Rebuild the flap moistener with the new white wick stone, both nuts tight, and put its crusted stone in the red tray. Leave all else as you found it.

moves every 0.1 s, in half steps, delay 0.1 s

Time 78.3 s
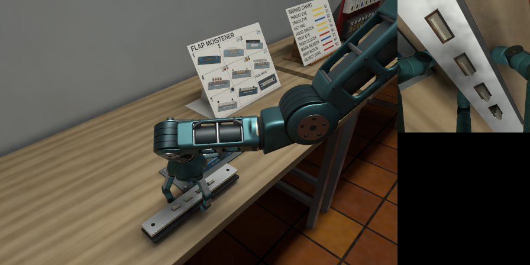C534 R489641383503600497472498404067t500460653i539522653m465520653e547570364

Rt500505499i494497499m504498498
Rt500511498i487493498m508495496
Rt500516497i481489496m513493494
Rt500512496i481489495m514492494
hold
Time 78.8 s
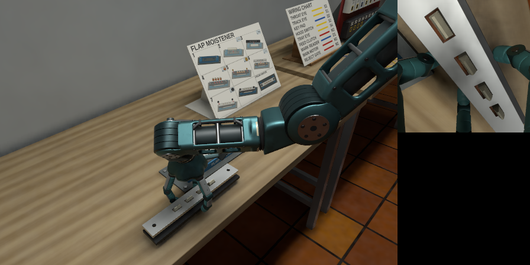C534 R489641383503600497471498404060t500465652i540523653m471516652e547570364

Rt500509497
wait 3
R500498500
hold
R500496500
hold
hold
R500482500t500510497i477487494m514492495
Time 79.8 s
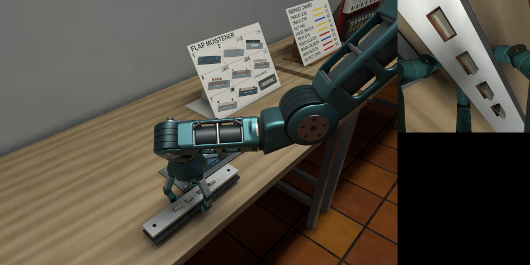C534 R489641383503600497472498404058t500467651i541524653m473516651e547570364

R500466500t500518494i467481489m523487489
R500450500t500519493i466480487m525486488
R502434500i465480487
R502432504
R504438512
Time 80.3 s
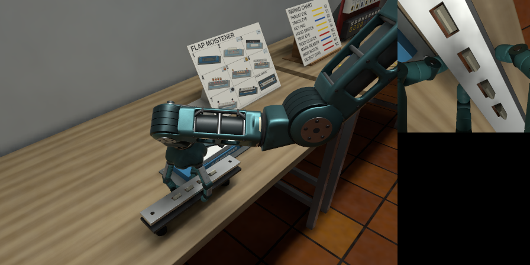C534 R489630383503600497472498404051t500473650i542525653m477513650e548571364

R506452524
R510464536
R514480550
R518490560498502498500
R520496566
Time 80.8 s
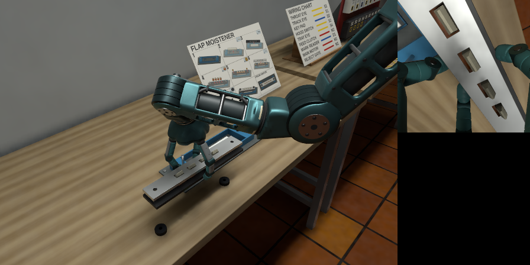C534 R491621392503600497471498404051t500474649i543525653m478513650e549571368

R519498570
R519498570
R519498570
R519498570500500498500
R520500568
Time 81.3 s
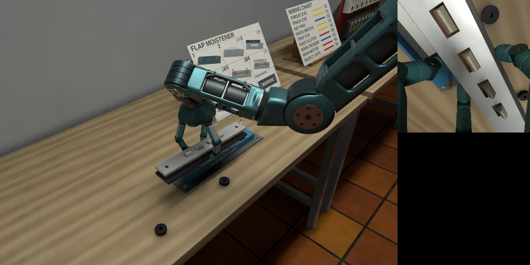C534 R497621413504600496471497404051t500474649i543525653m478513650e551571377

R520498568
R519498570500502498500
R519498570
R520500566
R516502554
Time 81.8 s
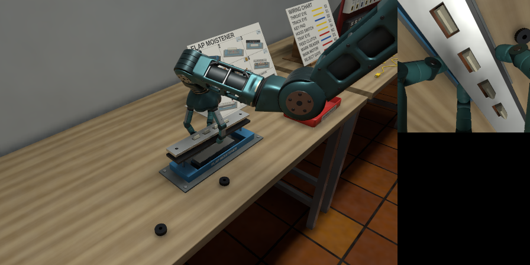C534 R502622432505600495470497405051t500474649i543525653m478513650e552569386

R512504540500500500500
R506502520
hold
hold
hold
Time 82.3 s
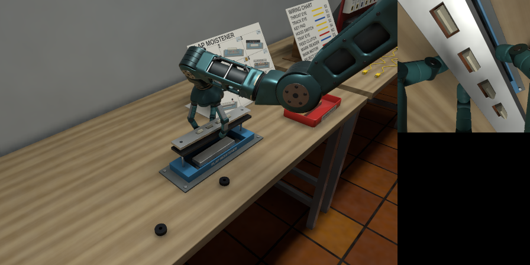C534 R503623437505600495470497405051t500474649i543525653m478513650e552568389

hold
hold
R500504500502500498500
R500510498502498496500
R500510498502498496500
R500506500
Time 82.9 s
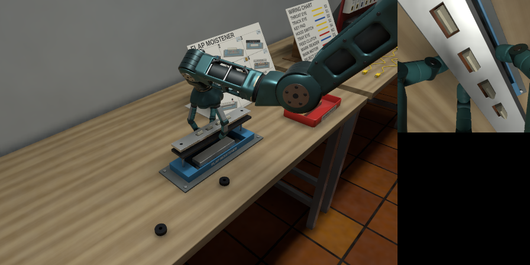C534 R503625437507600496471499404051t500474649i543525653m478513650e551567388

R502506500
R502502500
R502500500
R500498502
R500498498
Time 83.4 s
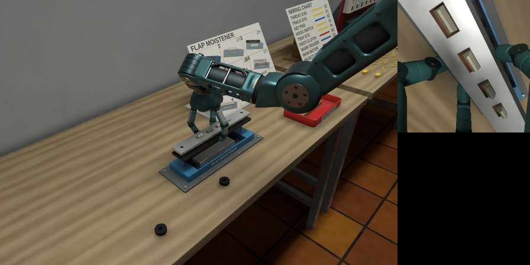C534 R503626437507600497471499404050t500474649i543525653m478513650e551567389

R502500494
R502500496
R500500500
R500498502
hold
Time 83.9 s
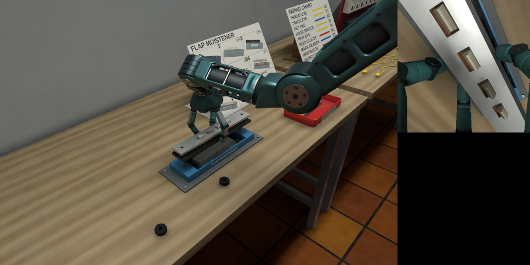C534 R503627437507600497471499404050t500474649i543525653m478513649e551567388

hold
hold
R500490500502500496500
R500486498504500494500
R500488498
hold
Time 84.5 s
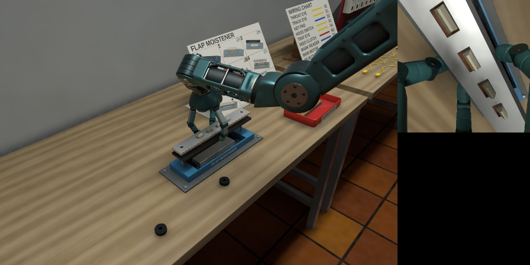C534 R503626437509600498471501404050t500474649i543525653m478513649e550567388

R500496500
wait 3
R500498500498500502500
R500500500
R502502500
R500500500
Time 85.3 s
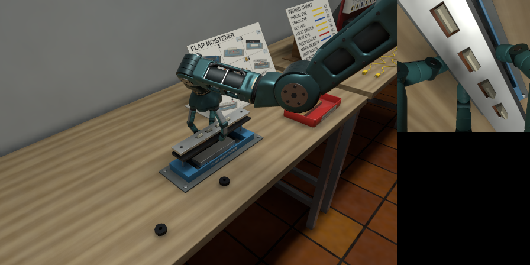C534 R503626437508600498471500404050t500474649i543525653m478513649e550567388

R498498500
R502498500
R506498498
R504496500
R500496502
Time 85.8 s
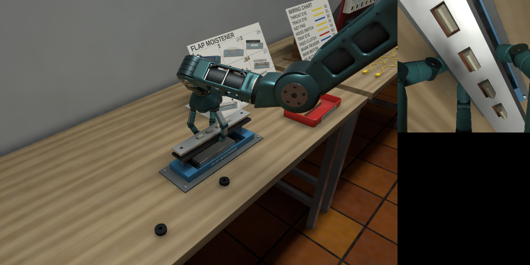C534 R503627437508600498471500404050t500474649i543525653m478513649e550567388

R500496498
R502496494
R502498496
R502500500
hold
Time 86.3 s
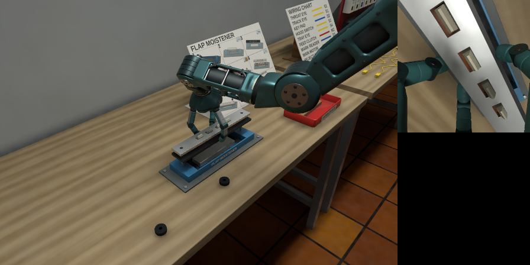C534 R503627437508600498471501404050t500474649i543525653m478512649e550567388

hold
hold
R500500498
R500504498500498500500
R500504500
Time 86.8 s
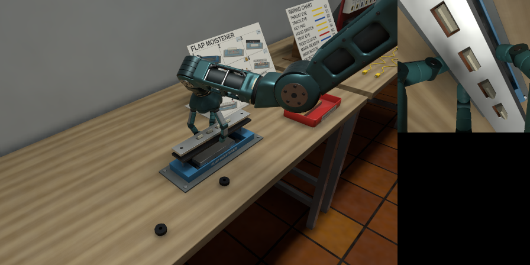C534 R503628437508600498471500404050t500474649i543525653m478512649e550567388

R502500502
R502498498m519489490
R502496492
R500500494
R502504498
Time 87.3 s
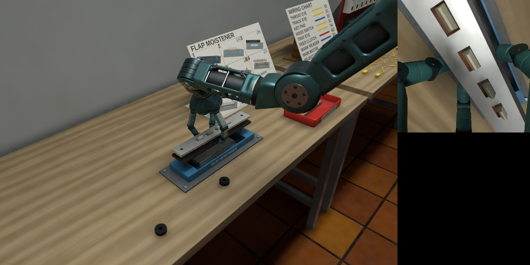C534 R503629437508600498471501404050t500475649i543525653m478512649e550567388

hold
hold
R502492498502498496500
R500488498504498494500
R500488498
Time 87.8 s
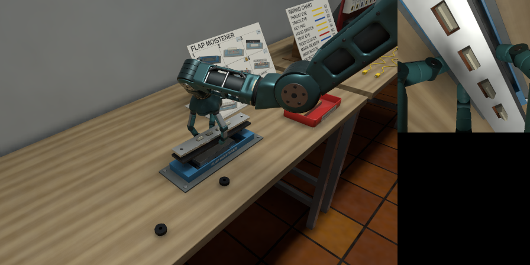C534 R503629437509600499471502404050t500475649i543525653m479512649e550567388

hold
hold
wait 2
R500498498
R496500500
hold
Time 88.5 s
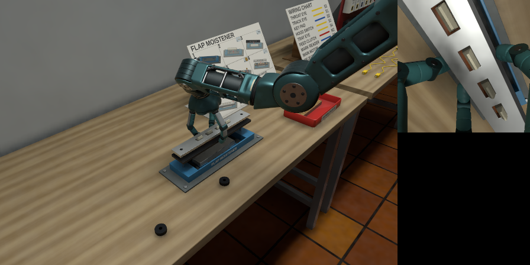C534 R503628437510599500471503404049t500475649i543525653m479512649e549567388

R504496498m519490490
R510496498
R508498504m519490490
R502498506m519490490
R500496496500498500500m519490490
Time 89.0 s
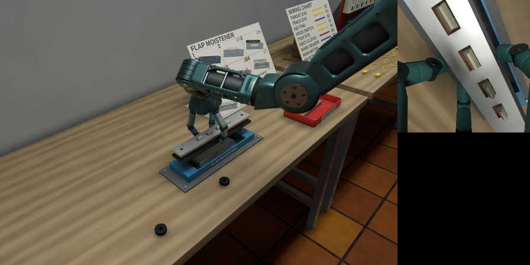C534 R503629438510599500471503404049t500475649i543525653m479512649e550567388

R500496490m519490490
R500502492m519490490
R502504500m519490490
R502502500m519490490
Rm519491490
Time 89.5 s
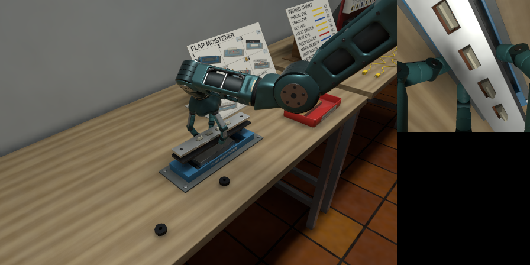C534 R503629437510600500472503404049t500476649i543525653m479512649e550567388

Ri462479486m519491490
Rt500510496i462479486m519491490
Ri462479486m519491490
R500492498502498496500i462479486m519491491
R500486498504498494500i462479486m519491490
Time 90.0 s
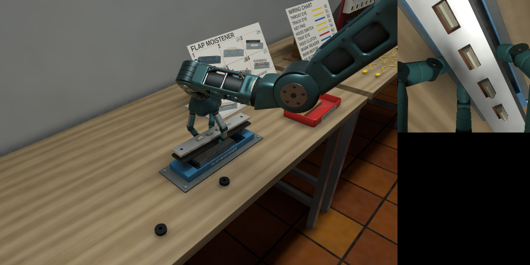C534 R503629437510600500472503404049t500476649i543525653m479512649e550567388

Ri462479486m519491490
Ri462479486m519491490
Ri462479486m519491490
Ri462479486m519491490
Ri462479486m519492490
Ri462479486m519492490
R502498500i462479486m519492490
R502500504i462479486m519492490
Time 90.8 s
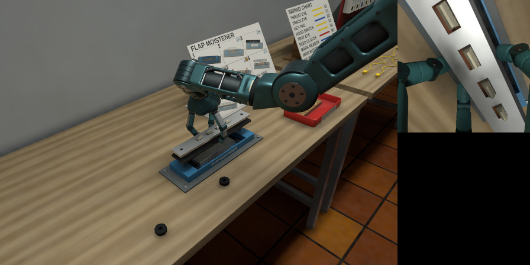C534 R503628437512599502472505404049t500476649i543525653m479512649e549566388

R502500506i462479486m519492490
R500498498i462479486m519492491
R500496488500498500500i462479486m519492491
R496496492i462480486m519493491
R496498500i462480486m519493491
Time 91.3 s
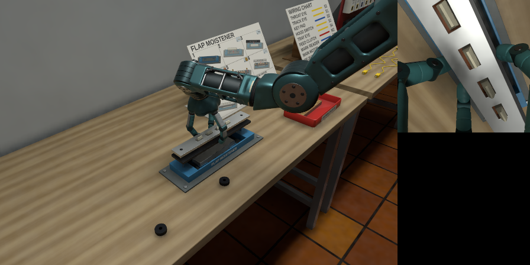C534 R503629437512599501472505404049t500476649i543525653m479512649e549566387

R502496500i462480486m519493491
R512496498i462480486m519493491
R508500500i462480486m519493491
R502504500i462480486m520493490
R500502498i462480486m520493491
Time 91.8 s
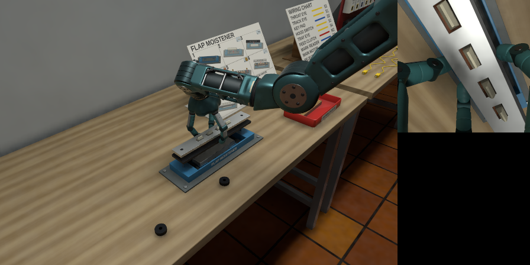C534 R503629437512599501473505404048t500476649i543525653m479512649e549566388

Ri462480486m520493491
Rt500509496i462480486m520494491
Ri462480486m520494491
Ri461480486m520494491
R500490498502498498500i461480486m520494491
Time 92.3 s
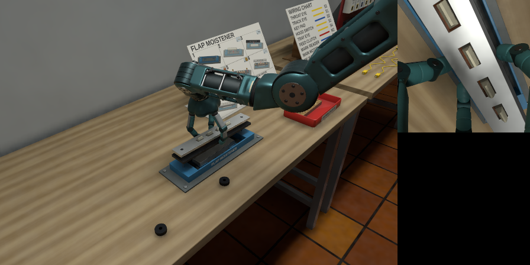C534 R503629437512599502473505404048t500477649i544525653m479512649e549566388

R500486498504498494500i461480486m520494491
R500488498i461480486m520494490
R500492500t500508496i461480486m521494490
Ri461480486m521494490
Ri461480486m521494490
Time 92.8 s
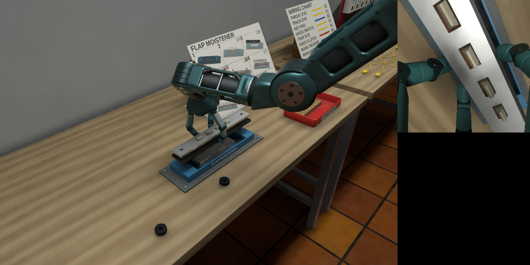C534 R503628437514599504473507404048t500477649i544525653m479512649e548566387

Ri461480486m521494490
Ri461480486m521495490
R502496498i461480486m521495490
Rt500507497i461481486m521495490
R502498498i461481486m521495490
Ri461481486m521495490
Ri461481486m521495490
Ri461481486m521495490
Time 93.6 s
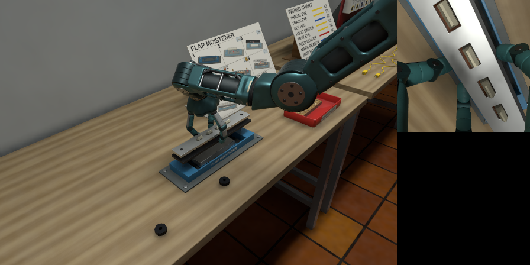C534 R503628437514599504473507404048t500477649i544525653m479512649e548566387

Ri461481486m521495490
R502496498i461481486m521495490
R500498498i461481486m521495490
R494500500i461481486m521495490
R498498500i461481486m521495490
R510496498t500507496
R512496500t500506497
R506498506
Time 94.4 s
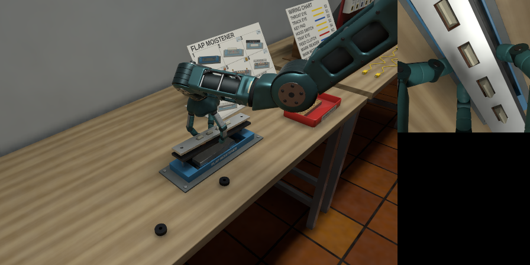C534 R503628437514599504473507404047t500479647i543525653m479512649e549566387

R502498502
R502496492
R502498490
R502502496
R502502500498498500500
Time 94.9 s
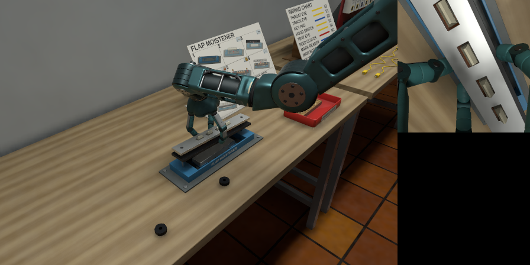C534 R503629437514599504473507404047t500479647i543525653m479512649e548566387

hold
hold
hold
R504498498502498500500
R504498498504498502500
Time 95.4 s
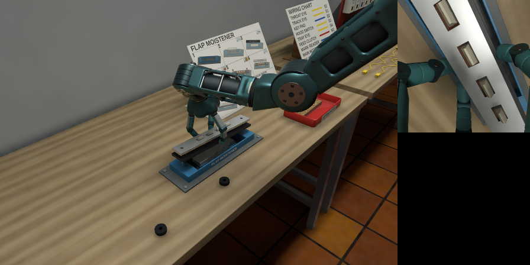C534 R503629437514599503473507404047t500479647i543525653m479512649e548566387

R502496496506498504500
R504496496506498504500
hold
hold
R504498498500496500500
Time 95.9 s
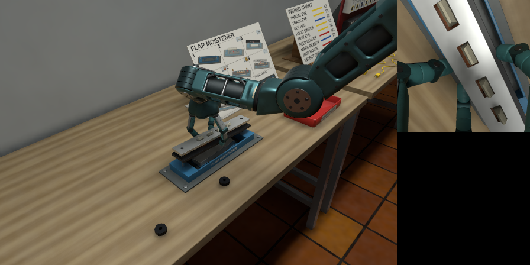C534 R503629437511599508473510404047t500479647i543525653m479512649e551568385

R504500498
R504500498502496500500
R504500498
R504500498t500505498
Ri462479486m519490490
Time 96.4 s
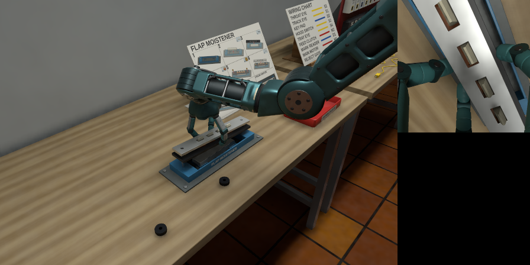C534 R503630437510599509474511404046t500480647i544525653m479512649e551569385

Ri462479486m519490490
Ri462479486m519490490
R504500498500498500500t500504498i470484492m514492493
Rt500501499i490494499m505497498
R502500498500498500500t500499500i501500500m499500500
Rt500498500m499501500
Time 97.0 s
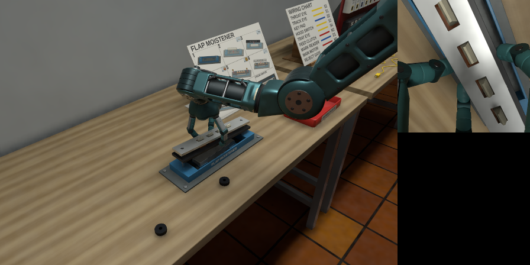C534 R503630437509599509473511404048t500480647i545526653m478513650e551569385

Rt500497501i501501500m499501500
R504500496t500497501i501501500m499501500
R504500496t500491502i504502500m494504501
R506502498496500502500t500479504i509505500m484509502
R508502502494502504500t500473503i513507499m479512502
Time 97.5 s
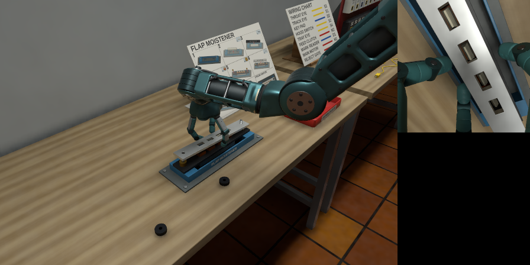C534 R504630437509599508474510404063t500469650i549528653m472516651e552570385

R512504508490502508500t500476503i512507500m480511502
R516504512486502510500t500485501i507504499
R522506514484502512500i501501499m493504500
R522506514484502512500t500497500i498499499
R522506514486502512500i497498500
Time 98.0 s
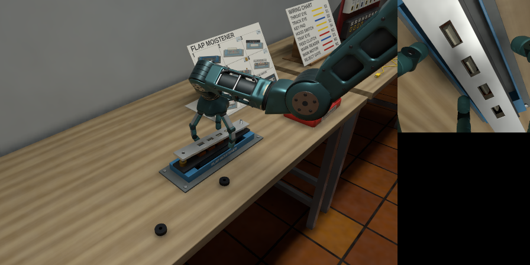C534 R508632439500600496472496404102t500445652i558534652m452528652e558572388

R518504514490502510500i496498500
R512504508i496498500
R502500504i496497500
Ri496498500
Ri496497500
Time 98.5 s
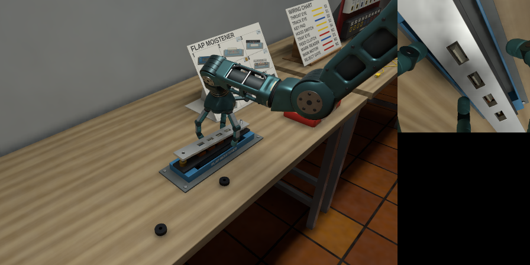C534 R510632441496600491471490405099t500444652i553531652m451528652e560572389

Ri496497500
R500500500498500500500
R496496494500500500500t500503500i496498500m505497500
R486492486502500502500t500509500i492495500m510494500
R478488478504500502500t500511500i489494500m510494500
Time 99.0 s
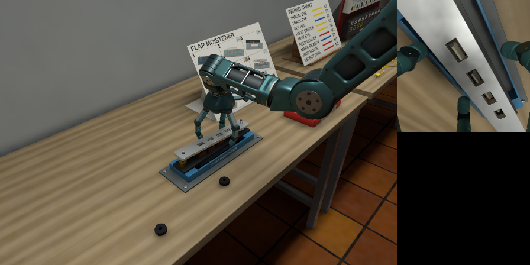C534 R510632440496600491471490405093t500445652i548528652m453527652e560572389

R474486476504500502500t500501500i497498500m502499500
R480488480t500505499i492495499m507496499
R492494492502500502500t500503500i497498500m502499500
Ri496498500m504498500
Rt500508499i491495499m509495499
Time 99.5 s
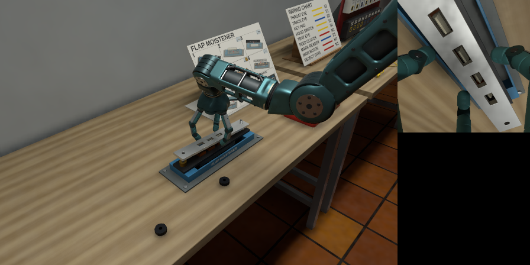C534 R505629436494600494471492404071t500455652i538522652m463522652e559573386

R500500500t500504500i496498500m504498500
Rt500508500i493496500m507496500
Rt500510501i501501501m508495501
Rt500511501m509495501
Rt500512500m498501500
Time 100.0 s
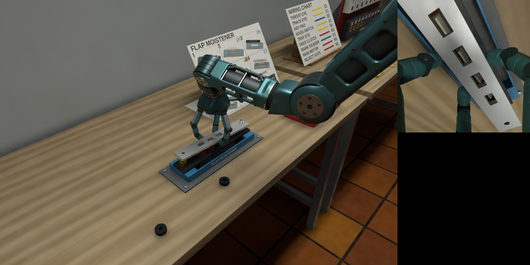C534 R505629436494600494471492404053t500467653i535520653m472516653e559573386

Rt500501499i496497499m502499499
Rt500503498i489494498m506496497
Rt500506496i484491496m513492495
Rt500509496i484490495m513493495
Rt500508497
